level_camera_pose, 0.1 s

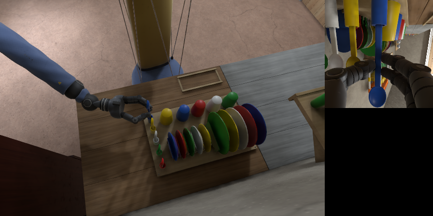R -62 776 319, 99 8 -12, 12 -5 99, 8, tips 0 -17 176, 15 13 178, -15 14 178. Base. Camera 927, 1 92 39, 100 -1 0
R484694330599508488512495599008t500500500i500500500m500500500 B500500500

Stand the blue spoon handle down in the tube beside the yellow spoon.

R485696330599508488513495599000t500509496i500493497m500494498
